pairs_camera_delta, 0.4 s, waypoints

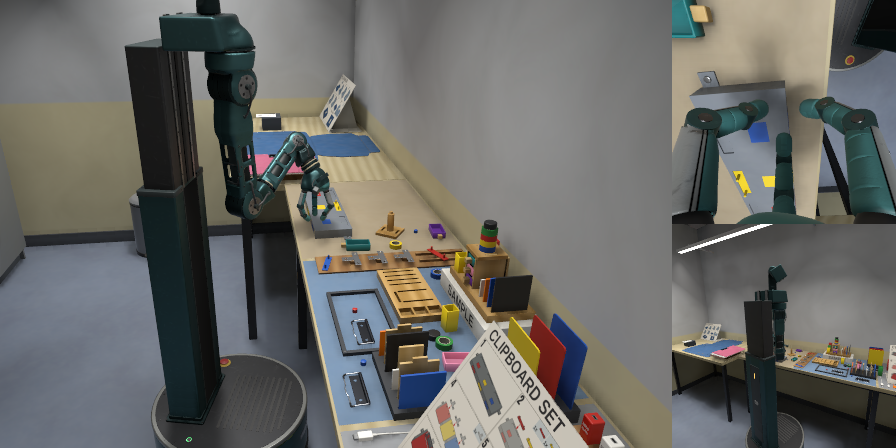R -68 -29 1791, -1 91 42, -90 -19 40, 37, tips 0 -27 152, 23 14 153, -23 13 152. Base. Camera 1569, 1 -92 -40

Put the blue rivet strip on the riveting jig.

position x=-24 y=+20 z=-62 rotation rx=-0.9 ry=-1.7 rz=-0.9 grip=+1 thumb thumb_x=+0 thumb_y=+0 thumb_z=+0 index index_x=+0 index_y=+0 index_z=-1 middle middle_x=+0 middle_y=+0 middle_z=+0 | base forward=+0 left=+0 turn_left=-0.1
